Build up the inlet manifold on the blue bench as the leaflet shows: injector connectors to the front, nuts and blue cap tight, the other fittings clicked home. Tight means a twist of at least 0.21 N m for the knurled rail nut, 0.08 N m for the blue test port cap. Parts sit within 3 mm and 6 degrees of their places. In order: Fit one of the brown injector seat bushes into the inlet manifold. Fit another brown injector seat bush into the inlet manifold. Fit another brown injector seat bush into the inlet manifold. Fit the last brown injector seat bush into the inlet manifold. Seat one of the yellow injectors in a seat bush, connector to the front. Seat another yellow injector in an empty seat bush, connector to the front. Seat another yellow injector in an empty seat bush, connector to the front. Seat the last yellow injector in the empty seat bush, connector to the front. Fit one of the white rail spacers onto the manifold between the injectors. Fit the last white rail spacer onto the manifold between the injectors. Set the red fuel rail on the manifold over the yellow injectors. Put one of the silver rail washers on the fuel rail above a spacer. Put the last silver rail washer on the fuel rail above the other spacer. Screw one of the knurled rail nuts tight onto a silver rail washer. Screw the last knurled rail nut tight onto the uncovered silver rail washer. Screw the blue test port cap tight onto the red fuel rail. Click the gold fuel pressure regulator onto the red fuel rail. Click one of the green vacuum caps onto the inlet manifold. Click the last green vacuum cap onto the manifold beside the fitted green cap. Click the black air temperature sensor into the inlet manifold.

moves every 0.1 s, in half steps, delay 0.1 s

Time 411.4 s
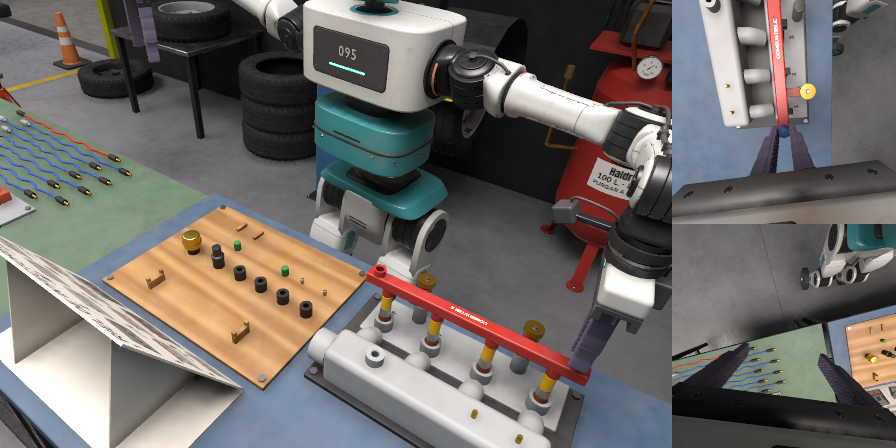C536 R391586533500600500556500417128e419551595 L592625351500600500573500568019e624574417

L500500502500612500500
L500500502500610500500
L500500502500610500500
L500500502500610500500
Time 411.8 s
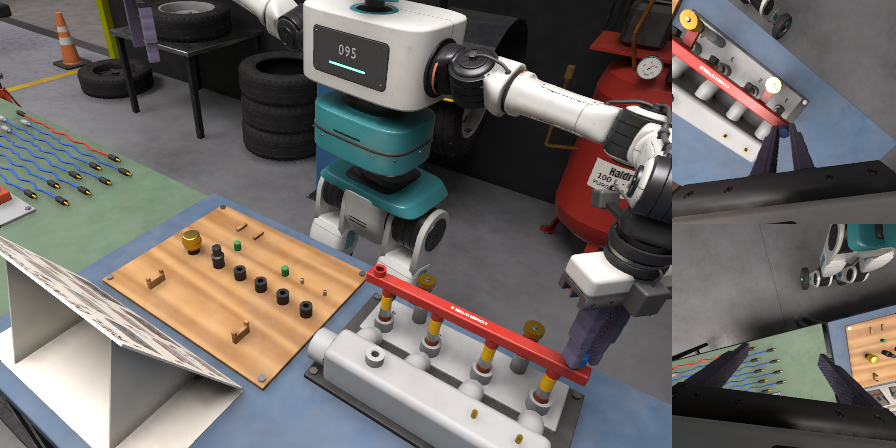C536 R391586533500600500556500417128e419551595 L592626351500600500600500501019e624574417

L500500502500610500500
L500500502500610500500
L500500502500612498500
L500500502500612498500
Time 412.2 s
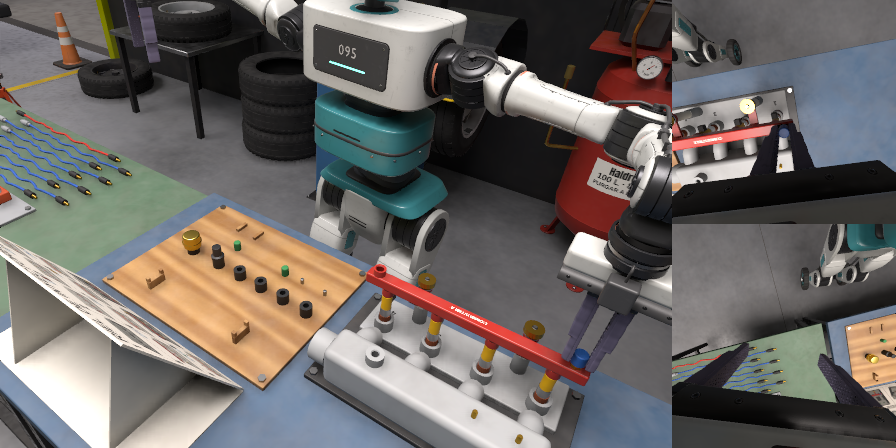C536 R391586533500600500556500417128e419551595 L592626351500600500568500427019e624574417

L500500502500610500500
L500498502500610500500
L500498502500610500500
L500498502500610500500
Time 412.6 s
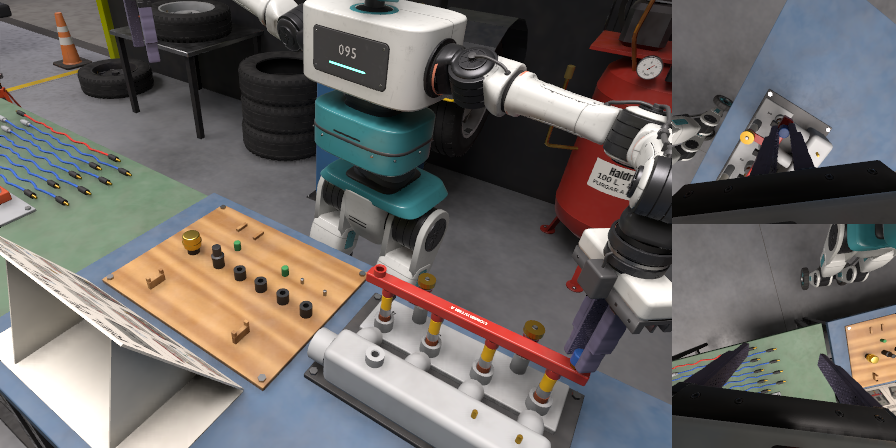C536 R391586533500600500556500417128e419551595 L592626351500600500481500402019e624574417

L500498502500610500500
L500498502500610500500
L500498502500610500500
L500498502500612500500
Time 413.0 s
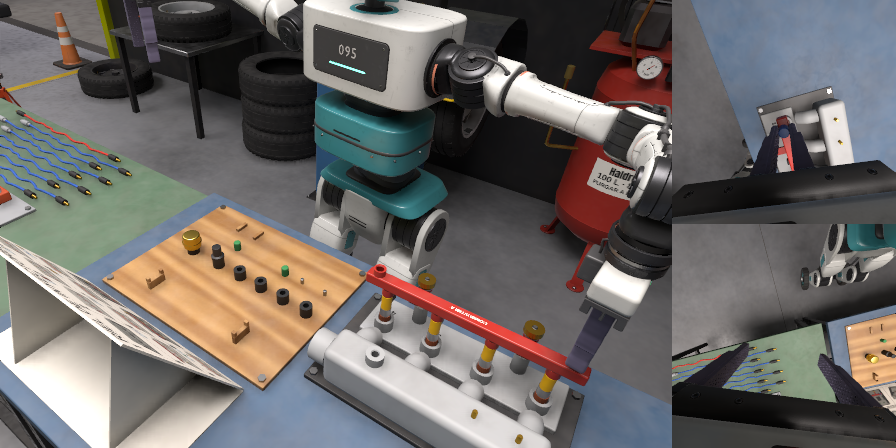C536 R391586533500600500556500417128e419551595 L592626351500600500421500439019e624574417

L500498502500612500500
L500498502500610500500
L500498502500584500500
L500498502500540500500
